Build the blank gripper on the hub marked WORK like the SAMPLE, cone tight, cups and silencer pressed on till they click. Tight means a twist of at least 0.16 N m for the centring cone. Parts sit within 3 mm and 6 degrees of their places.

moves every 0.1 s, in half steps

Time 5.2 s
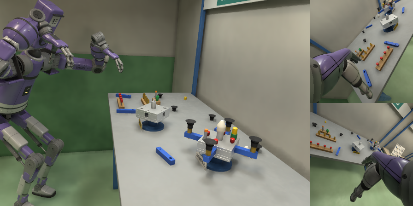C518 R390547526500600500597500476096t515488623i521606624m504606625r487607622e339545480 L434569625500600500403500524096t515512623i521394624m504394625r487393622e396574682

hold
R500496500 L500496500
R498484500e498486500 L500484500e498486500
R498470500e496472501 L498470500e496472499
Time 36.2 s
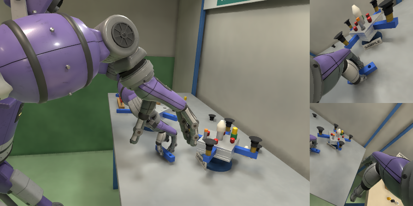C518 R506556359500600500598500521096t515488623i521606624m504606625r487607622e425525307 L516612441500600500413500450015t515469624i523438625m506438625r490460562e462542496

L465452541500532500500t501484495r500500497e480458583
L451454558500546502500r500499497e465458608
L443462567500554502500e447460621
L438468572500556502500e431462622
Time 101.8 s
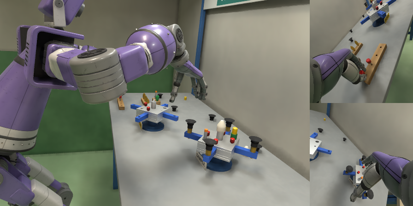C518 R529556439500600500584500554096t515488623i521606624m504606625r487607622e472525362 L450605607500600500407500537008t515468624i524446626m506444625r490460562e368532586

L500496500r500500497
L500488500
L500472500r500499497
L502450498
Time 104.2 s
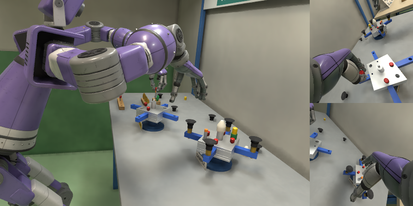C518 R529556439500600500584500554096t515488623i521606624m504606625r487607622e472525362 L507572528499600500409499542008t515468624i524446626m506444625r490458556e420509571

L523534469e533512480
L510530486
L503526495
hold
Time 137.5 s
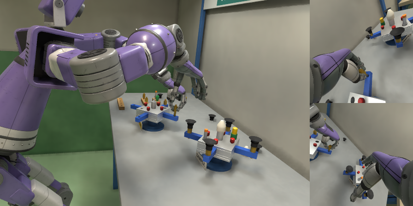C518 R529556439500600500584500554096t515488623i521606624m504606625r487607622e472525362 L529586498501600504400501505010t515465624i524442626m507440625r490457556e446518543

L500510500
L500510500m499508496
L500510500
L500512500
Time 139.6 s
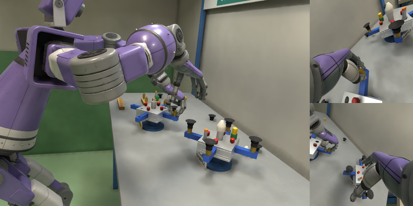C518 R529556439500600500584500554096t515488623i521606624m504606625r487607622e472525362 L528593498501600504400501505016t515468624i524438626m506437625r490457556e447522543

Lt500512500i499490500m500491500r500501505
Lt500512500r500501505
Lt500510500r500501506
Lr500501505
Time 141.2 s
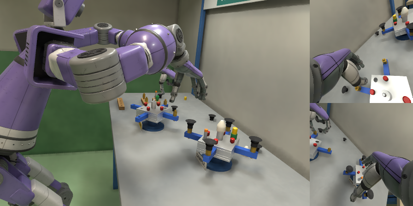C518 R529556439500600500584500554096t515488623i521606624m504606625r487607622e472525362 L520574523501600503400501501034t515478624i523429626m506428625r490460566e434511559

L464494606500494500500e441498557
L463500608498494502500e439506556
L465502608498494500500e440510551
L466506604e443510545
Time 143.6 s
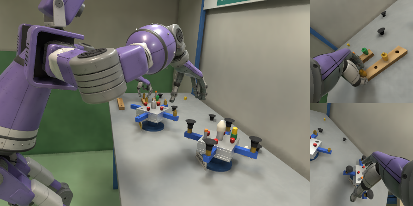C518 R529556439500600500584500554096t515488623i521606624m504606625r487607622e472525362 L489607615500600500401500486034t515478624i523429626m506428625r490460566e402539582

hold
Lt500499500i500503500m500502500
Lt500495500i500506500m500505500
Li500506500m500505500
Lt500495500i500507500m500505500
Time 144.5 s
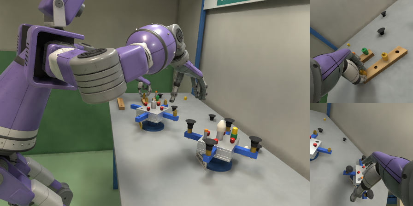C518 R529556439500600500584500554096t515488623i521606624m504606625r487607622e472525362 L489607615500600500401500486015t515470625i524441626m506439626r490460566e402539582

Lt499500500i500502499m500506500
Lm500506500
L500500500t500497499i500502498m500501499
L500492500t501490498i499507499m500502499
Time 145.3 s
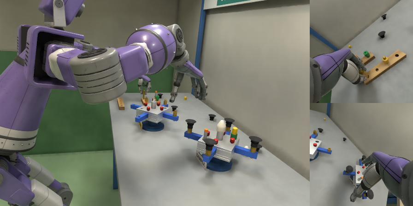C518 R529556439500600500584500554096t515488623i521606624m504606625r487607622e472525362 L489600614500600500401500486010t515469624i525444626m507444625r490460563e400534583

L493446438t502486496i497509497m499506497
L489448415498502500500r500500497
L486454401t502484495i497510496r500499497
L487458393498502498500
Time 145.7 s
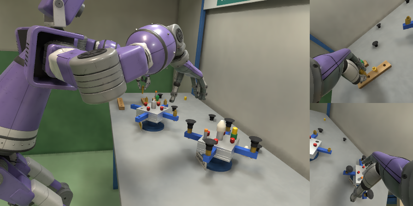C518 R529556439500600500584500554096t515488623i521606624m504606625r487607622e472525362 L487589598500600500401500487009t514469624i524445626m506444625r490459559e391525585

L486462389498502498500r500499498e476466502
L486466389e482466499
Re500498500 L486470387498502500500r500499499
L486474389496504501500
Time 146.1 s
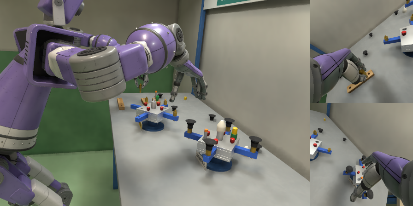C518 R529556439500600500584500554096t515488623i521606624m504606625r487607622e472524362 L484581574502600500401502488009t514469624i525445626m506444625r490458557e387519585

L484480389e510482498
L488476386r499499499
L488484386498502500500
L488490390
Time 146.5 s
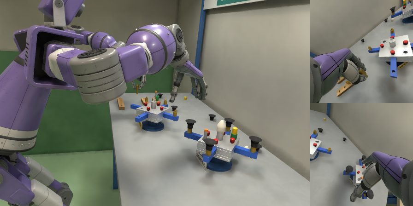C518 R529556439500600500584500554096t515488623i521606624m504606625r487607622e472525362 L482578553501600498401501489009t514468624i525445626m506444625r490457556e391516584

L487500395498504500500
L489512415
L492524443e537506489
L496530468e525508493
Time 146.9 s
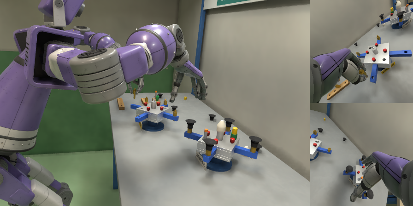C518 R529556439500600500584500554096t515488623i521606624m504606625r487607622e472525362 L479580532501600498400501491009t514468624i525444626m506444625r489457556e400516582

L500530488t504484495i497511496
L500520498
hold
hold
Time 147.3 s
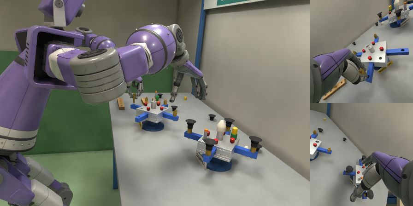C518 R529556439500600500584500554096t515488623i521606624m504606625r487607622e472525362 L479584530501600497400501491009t515468624i525444626m506444625r489457556e402518582

hold
L501500504495500495500
L501500508488500490500
L499502506488500490500
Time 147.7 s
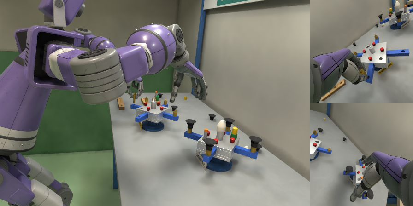C518 R529556439500600500584500554096t515488623i521606624m504606625r487607622e472525362 L479584531504600495400503491009t515468624i525444626m506444625r489457556e399520583

L498506502
L500510500
L502512500
L502510500
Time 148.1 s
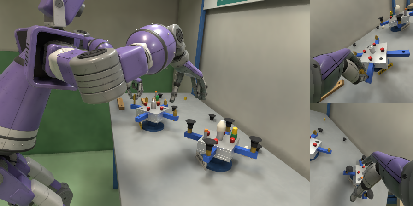C518 R529556439500600500584500554096t515488623i521606624m504606625r487607622e472525362 L479586531507599491401506491009t515468624i525444626m506444625r489457556e397522584

L500510500t502485496
L500510498
L500512498
L500510500
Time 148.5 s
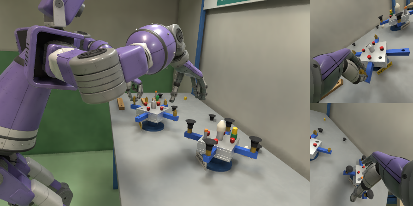C518 R529556439500600500584500554096t515488623i521606624m504606625r487607622e472525362 L479588531507599491401506491009t515468624i525444626m506444625r489457556e398523584

L500510500
L500510500
L500512500
L500510500
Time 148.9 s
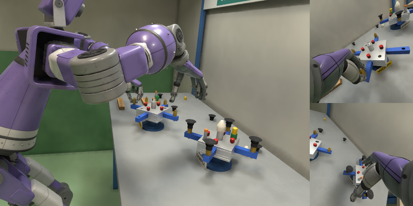C518 R529556439500600500584500554096t515488623i521606624m504606625r487607622e472525362 L479590531507599491401506491009t515468624i525444626m506444625r489457556e398525584

L500510498
L500510498
L500510500
L500508500
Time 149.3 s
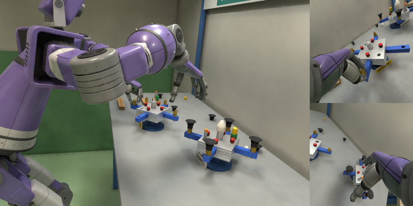C518 R529556439500600500584500554096t515488623i521606624m504606625r487607622e472525362 L479592531507599491401506491009t515468624i525444626m506444625r489457556e398527584

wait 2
Lt502490497i498508497m500503498
Lt500498500i499502500m500501500
L500502500t500501500i500499500m500499500
Lt500501500i500499500m500499500
Lt500502500i500498500m500498500
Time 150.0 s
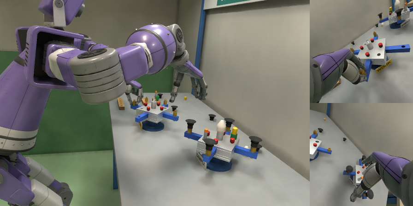C518 R529556439500600500584500554096t515488623i521606624m504606625r487607622e472525362 L479593531507599491401506491012t515470625i525442627m506443625r489457556e398527584

Lt500503500i500498500m500497500
Lt500507500i499491499m500491500r500501502
Lt501513500i499486499m500487500r500501505
Lt501514500i499489499r501501505
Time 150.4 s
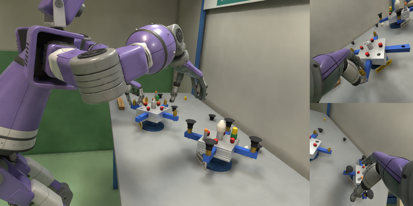C518 R529556439500600500584500554096t515488623i521606624m504606625r487607622e472525362 L479593531507599491401506491028t515476624i524434626m506434625r489458558e398527584

Lt500505500r501501505
Lt500497500r500501505
Lt500495500m501500500r500501504
L500496500r500501503
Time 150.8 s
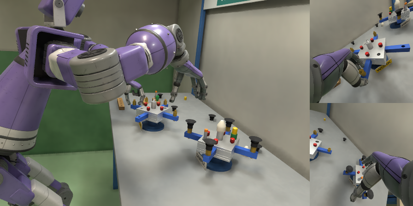C518 R529556439500600500584500554096t515488623i521606624m504606625r487607622e472525362 L479593531507599491401506491037t515480624i523428625m506429625r490459564e398527584

L500488502e498486500
L498474502e494478501
L497460505e488474502
L498450513e482468503
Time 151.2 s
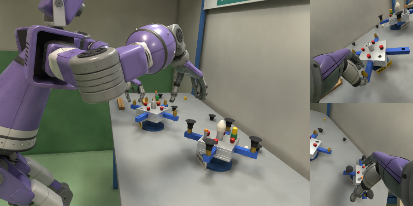C518 R529556439500600500584500554096t515488623i521606624m504606625r487607622e472525362 L479588531507599491401506491035t515478624i523428625m507429625r490460566e397523584

L506456531e480466502
L512468555502498502500e478476502
L521480582505498503500
L524496599505498505500
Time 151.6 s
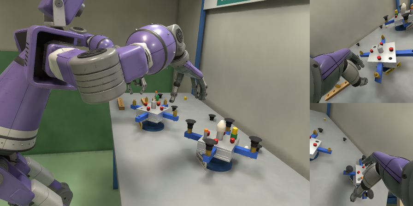C518 R529556439500600500584500554096t515488623i521606624m504606625r487607622e472525362 L481581542506600493401505490035t515478624i523428625m507429625r490460566e392518584

L527504607505498503500
L527514607505496503500
L528522609505496503500e506502499
L528528609505496503500
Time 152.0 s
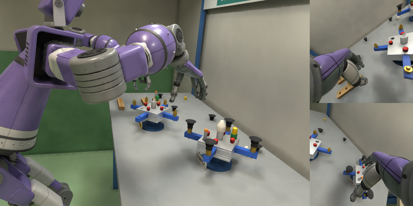C518 R529556439500600500584500554096t515488623i521606624m504606625r487607622e472525362 L487583565503600496401502488035t515478624i523428625m507429625r490460566e391518585

L527532605505498503500
L526538597505498503500
L524544591504498501500
L520552576504498501500
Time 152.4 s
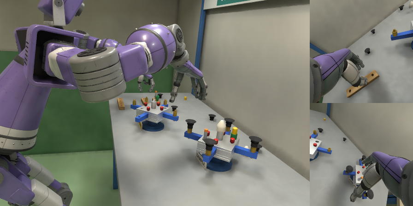C518 R529556439500600500584500554096t515488623i521606624m504606625r487607622e472524362 L492590584501600498401500487035t515478624i523428625m507429625r490460566e396523584

L513556549504498501500
L506554523
L501550508
L500542502e512516498
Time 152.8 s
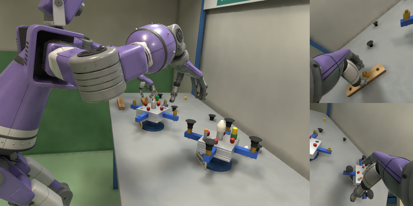C518 R529556439500600500584500554096t515488623i521606624m504606625r487607622e472524362 L494603593500600499401500486035t515478624i523428625m507429625r490460566e400530583

L502530500
L502518500
L500508500
hold
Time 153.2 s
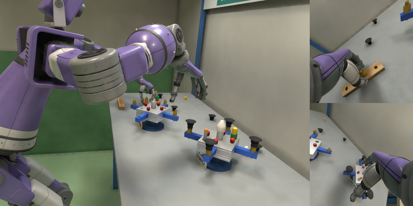C518 R529556439500600500584500554096t515488623i521606624m504606625r487607622e472525362 L494607593500600500401500486035t515478624i523428625m507429625r490460566e402532583

hold
hold
Lt500496500i500504500m500504500
Lt500495500i500505500m500505500
Li500505500m500505500
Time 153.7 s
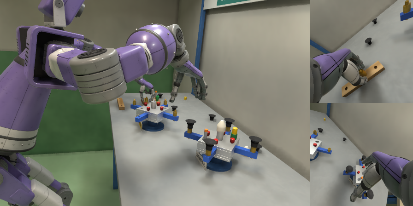C518 R529556439500600500584500554096t515488623i521606624m504606625r487607622e472525362 L494607593500600500401500486028t516475624i523432625m507432625r490460566e402532583

Lt499496500i500505500m500505500
Lt499496500i500505500m500505500
Lt500496500i500505500m500505500
Lt500496500i500505500m500505500
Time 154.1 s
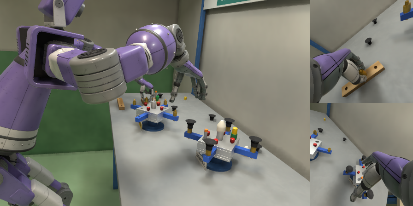C518 R529556439500600500584500554096t515488623i521606624m504606625r487607622e472525362 L494607593500600500401500486017t515470624i523438626m507438625r490460566e402532583

Lt500496500i500505500m500505500
Lt500496500i500506500m500505500
Lt500499500i500501500m500501500
L500500500t501493498i499503499m499502499r500500499
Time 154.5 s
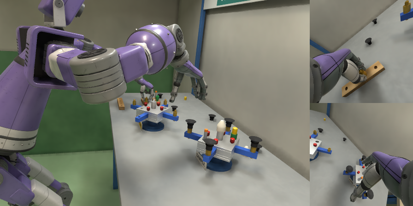C518 R529556439500600500584500554096t515488623i521606624m504606625r487607622e472525362 L494607593500600500401500486013t515469625i524441626m507442626r490460566e402532583

Lt501487496i499505498m499504497r500500497
Lt502485495i499507497m499506497
Lm500506497r500500497
L500496500t501486496i498509497m500507497r500500497
